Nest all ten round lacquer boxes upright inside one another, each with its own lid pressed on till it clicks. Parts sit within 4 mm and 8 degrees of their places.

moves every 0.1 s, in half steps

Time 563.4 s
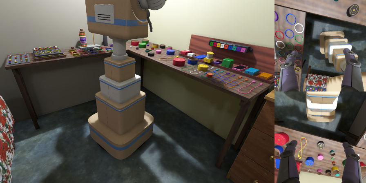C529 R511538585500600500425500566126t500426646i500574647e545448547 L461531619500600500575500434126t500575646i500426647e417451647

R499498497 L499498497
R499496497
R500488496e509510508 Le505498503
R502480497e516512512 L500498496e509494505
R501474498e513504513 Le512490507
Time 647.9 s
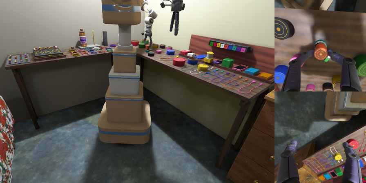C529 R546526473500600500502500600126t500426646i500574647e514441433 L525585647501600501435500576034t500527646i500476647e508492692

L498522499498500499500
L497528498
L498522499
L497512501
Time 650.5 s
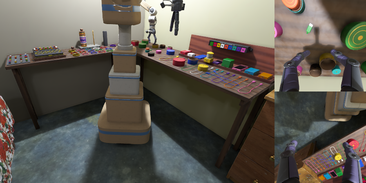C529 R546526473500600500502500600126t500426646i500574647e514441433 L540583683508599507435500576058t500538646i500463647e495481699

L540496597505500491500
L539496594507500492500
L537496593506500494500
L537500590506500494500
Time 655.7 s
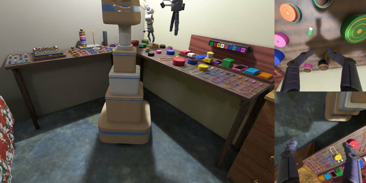C529 R546526473500600500502500600126t500426646i500574647e514441433 L535578673519598510455500589037t500527645i500474646e491478700

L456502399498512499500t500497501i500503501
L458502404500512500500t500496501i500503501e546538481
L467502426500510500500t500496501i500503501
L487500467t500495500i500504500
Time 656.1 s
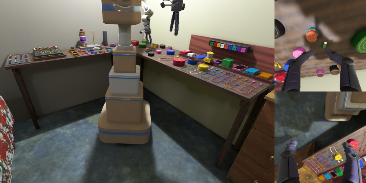C529 R546526473500600500502500600126t500426646i500574647e514441433 L528579655520598508462500592029t500523646i500477647e499485697

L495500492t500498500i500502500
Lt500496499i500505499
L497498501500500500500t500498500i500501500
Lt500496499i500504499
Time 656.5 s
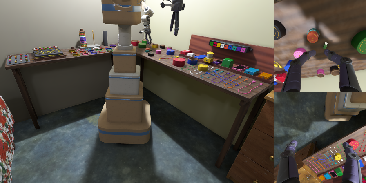C529 R546526473500600500502500600126t500426646i500574647e514441433 L528579655520598508462500592022t500519646i500480646e500486696

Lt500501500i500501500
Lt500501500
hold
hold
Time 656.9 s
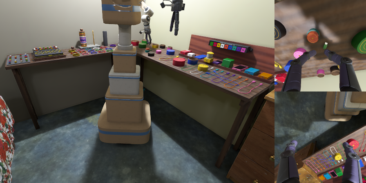C529 R546526473500600500502500600126t500426646i500574647e514441433 L528579655520598508462500592022t500519646i500481646e500486696

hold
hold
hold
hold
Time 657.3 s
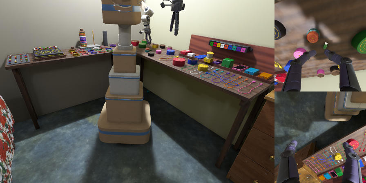C529 R546526473500600500502500600126t500426646i500574647e514441433 L528579655520598508462500592022t500519646i500481646e500486696

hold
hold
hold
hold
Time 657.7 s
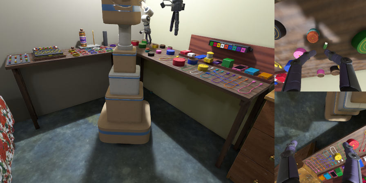C529 R546526473500600500502500600126t500426646i500574647e514441433 L528579655520598508462500592022t500519646i500481646e500486696

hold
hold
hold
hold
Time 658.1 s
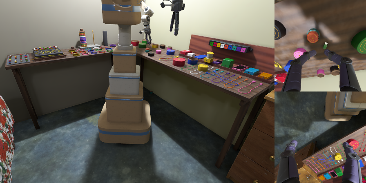C529 R546526473500600500502500600126t500426646i500574647e514441433 L528579655520598508462500592022t500519646i500481646e500486696

L497496489499500502500t500507500i500493500
L497496477498502503500t500519500i500482500
L496494460498502508500t500521500i500479500
L494492445497504512500i500484500e568526464
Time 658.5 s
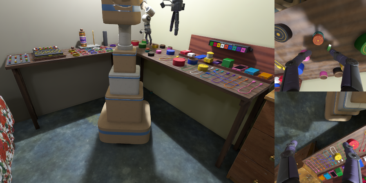C529 R546526473500600500502500600126t500426646i500574647e514441433 L527579648516599506463500593057t500538646i500465646e505489694

L494492429495504516500e590516447
L493492419496504519500e606504433
L492490413495506520500e606490422
L491488408494506522500e599478415
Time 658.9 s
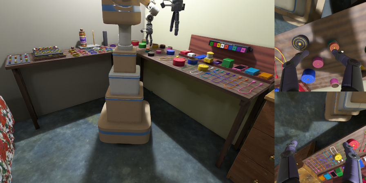C529 R546526473500600500502500600126t500426646i500574647e514441433 L526577630502600501467499594065t500542646i500460646e526490680

L491490408494506522500e586472412
L489490409493506519500e572470413
L489490414493506519500e556474419
L491490422493504519500e537486436
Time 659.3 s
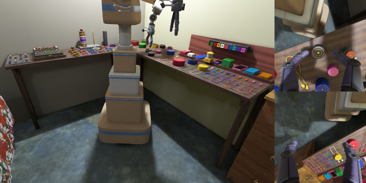C529 R546526472500600500502500600126t500426646i500574647e514441433 L523575611487599498471499596066t500542646i500459646e542484661

L493492430492504516500e523498446
L494494440494504513500
L494494452495502511500
L494496464495502509500
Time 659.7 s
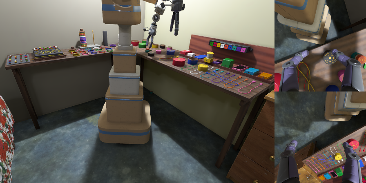C529 R546526472500600500502500600126t500426646i500574647e514441433 L522574598477597495473499596066t500542646i500459646e547485650

L495496474497502505500
L496496484498502503500
hold
hold
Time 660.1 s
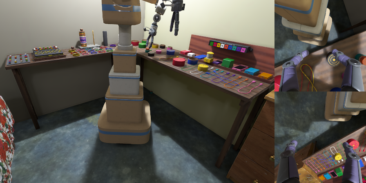C529 R546526472500600500502500600126t500426646i500574647e514441433 L522574595475597494475500597066t500542646i500459646e547485647

hold
hold
hold
L500500504
hold
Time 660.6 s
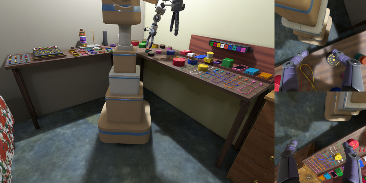C529 R546526472500600500502500600126t500426646i500574647e514441433 L522574595475597494475500597066t500542646i500459646e547485647

hold
hold
L500498512500502504500
L502496524500506507500
L506496544502510513500
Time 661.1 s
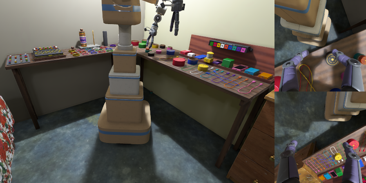C529 R546526472500600500502500600126t500426646i500574647e514441433 L522574597472596494477499597066t500542646i500459646e547485649

L509494562502514520500
L509494578501520526500
L506494590500524531500
L503494595501524533500e502474508
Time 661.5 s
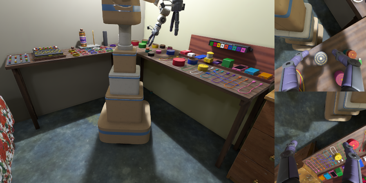C529 R546526472500600500502500600126t500426646i500574647e514441433 L524573614454589500491496599066t500542646i500459646e544482657

L497494597503526534500e508472491
L493494596502526532500e510488483
L489494596504526533500
L483496590503526530500
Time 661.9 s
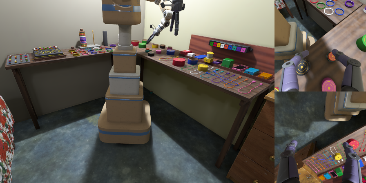C529 R546526472500600500502500600126t500426646i500574647e514441433 L522572635434575511511495599066t500542646i500459646e546479655

L477496584501524529500
L476496574502522527500
L476498563503520523500
L480498549501516517500
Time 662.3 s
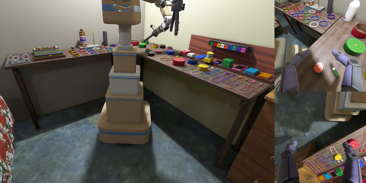C529 R546526472500600500502500600126t500426646i500574647e514441433 L518571652423560523527498596066t500542646i500459646e547483651

L482498538502512513500
L485498528501508510500
L489498519503506507500
hold
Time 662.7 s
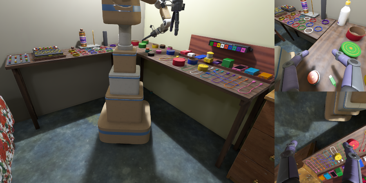C529 R546526472500600500502500600126t500426646i500574647e514441433 L515571659420553529534500594066t500542646i500459646e547486648

L496498502500502500500
hold
hold
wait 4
L497498498
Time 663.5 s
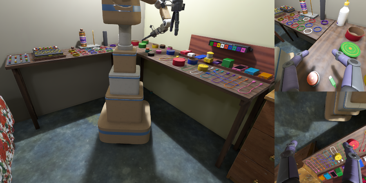C529 R546526472500600500502500600126t500426646i500574647e514441433 L515571659421553529535500594066t500542646i500459646e547486648

hold
hold
hold
B501498500
B502491500
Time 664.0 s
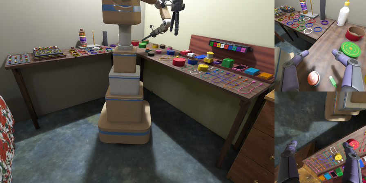C529 R546526472500600500502500600126t500426646i500574647e514441432 L515571658421553529535500594066t500542646i500459646e547486648

B505481500
B508471500
B510463501
B512455501
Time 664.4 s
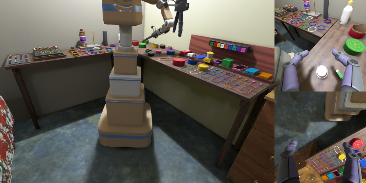C529 R550526460500600500502500600126t500426646i500574647e517441420 L517571646420553529534500594066t500542646i500459646e550486636

B514449500
B515442500
L498496499 B516438501
B517435501
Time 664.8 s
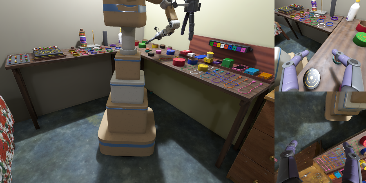C529 R556526436500600500502500600126t500426646i500574647e524441396 L523572622420553529534500594066t500542646i500459646e555486611

B517436500
B517437500
B517439501
B516442501
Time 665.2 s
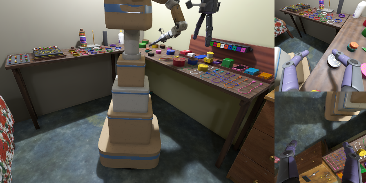C529 R563526407500600500501500600126t500426646i500574647e531441368 L530571594420553529534500594066t500542646i500459646e562486583

B513449500
B512455500
B510463500
B507472500
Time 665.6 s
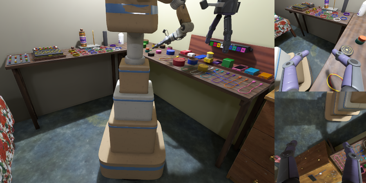C529 R568526387500600500501500600126t500426646i500574647e536441348 L535571573420553529534500594066t500542646i500459646e567486563

B505482500
hold
hold
hold
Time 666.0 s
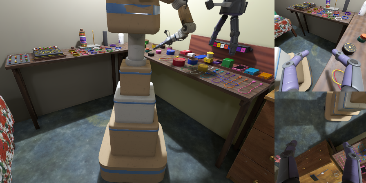C529 R569526383500600500501500600126t500426646i500574647e537441343 L536571569420553529534500594066t500542646i500459646e569486559

hold
hold
hold
hold
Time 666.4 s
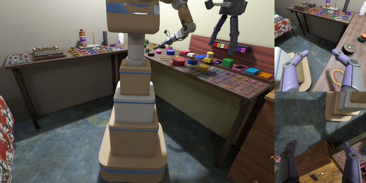C529 R569526383500600500501500600126t500426646i500574647e537441343 L536571569420553529534500594066t500542646i500459646e569486559

hold
L500498507503494495500
L505498515505488489500
L511498528508480484500
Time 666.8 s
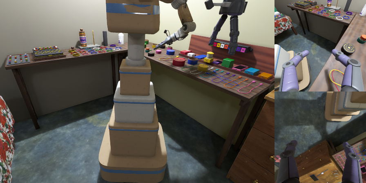C529 R569526383500600500501500600126t500426646i500574647e537441343 L537571570421556527530497595066t500542646i500459646e568485562

L517498538512470477500
L521498546516464470500
L524498550518460466500
L523498551517458464500
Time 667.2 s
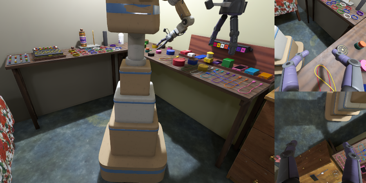C529 R569526383500600500501500600126t500426646i500574647e537441343 L543572580429569514502482598066t500542646i500459646e562479577

L520498552516460465500
L516496552518460466500
L512494554518458466500
L507494554518458466500
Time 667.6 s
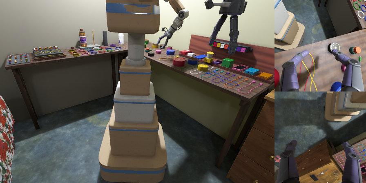C529 R569526383500600500501500600126t500426646i500574647e537441343 L547572591446584504465474590066t500542646i500459646e549472593

L500492554519458465500
L493490554519460465500
L487488553518460466500
L481488551516458465500e386508545
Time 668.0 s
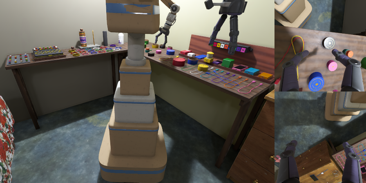C529 R569526383500600500501500600126t500426646i500574647e537441343 L547571603469595503433476570066t500542646i500459646e529469606

L475488548518460466500
L469486547518460466500
L467484543519458465500e377514514
L462484540518460466500e385512500
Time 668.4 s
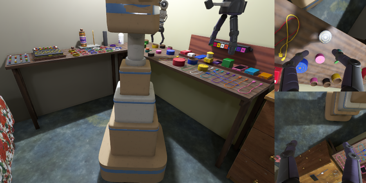C529 R569526383500600500501500600126t500426646i500574647e537441343 L542568614493599510410489542066t500542646i500459646e501473612

L457484540518464471500e390508492
L453484542511476481500
L452482544
L457484540
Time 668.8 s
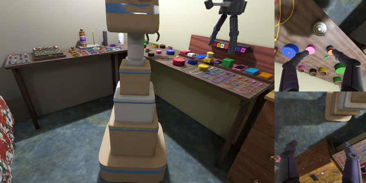C529 R569526383500600500501500600126t500426646i500574647e537441343 L533565624505598518403500524066t500542646i500459646e481474609

L467486531
L476490520
L483492513
hold
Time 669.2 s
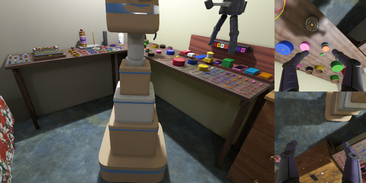C529 R569526383500600500501500600126t500426646i500574647e538441343 L527563629505598518403500524066t500542646i500459646e476473608

hold
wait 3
L499496497
hold
hold
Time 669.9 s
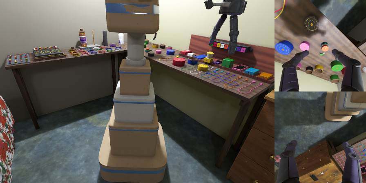C529 R569526383500600500501500600126t500426646i500574647e537441343 L527563629504598518403500524066t500542646i500459646e476473608

hold
B501502503
B502510511
B503520524
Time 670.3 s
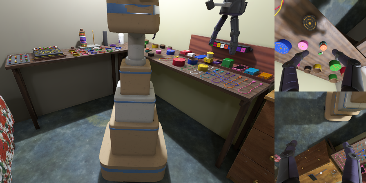C529 R572527387500600501499499600126t500426646i500574647e540441346 L524562632504598519402500522066t500542646i500459646e475473609

B505531536
B506541547
L500502504 B507548556
B507556565
